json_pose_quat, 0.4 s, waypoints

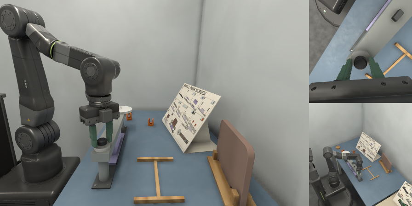R 369 -168 149, -1 0 -100, 74 68 0, 41. Base. Camera 507 -652 405, 6 97 -25, 100 -6 3
{"arm": {"position": [0.369, -0.168, 0.149], "rotation": [0.003, -0.402, -0.916, 0.001], "gripper": 0.041}, "base": [0.000, 0.000, 0.000]}

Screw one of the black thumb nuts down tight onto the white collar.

{"arm": {"position": [0.370, -0.168, 0.149], "rotation": [0.003, -0.265, -0.964, 0.001], "gripper": 0.026}}
